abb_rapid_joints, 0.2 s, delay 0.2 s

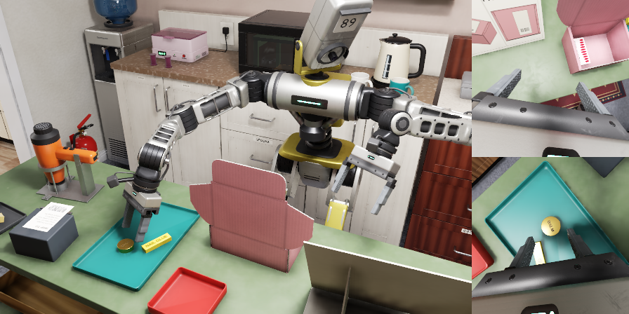R joints 81 28 -69 52 -124 81 47, 667 -299 53, 36 -17 -92, -44 -90 0, 65. L joints 93 71 -77 126 -97 72 31, 441 221 156, 51 -25 -82, -45 -89 0, 110. Torso joints 317. Base. Camera 1337 323 770, -78 -37 -50, -42 91 -2
T_ROB_R: MoveAbsJ [80.6,28.3,-69.3,51.7,-123.6,81.2,47.0], vmax, fine, tool0;
T_ROB_R: g_MoveTo 64.8;
T_ROB_L: MoveAbsJ [93.5,71.0,-76.9,126.3,-96.6,72.3,30.7], vmax, fine, tool0;
T_ROB_L: g_MoveTo 110.0;
Set_torso [317.0];
Set_base [0.0,0.0,0.0];

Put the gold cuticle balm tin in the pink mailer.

T_ROB_R: MoveAbsJ [79.8,23.7,-69.7,39.8,-123.7,75.2,41.9], vmax, fine, tool0;
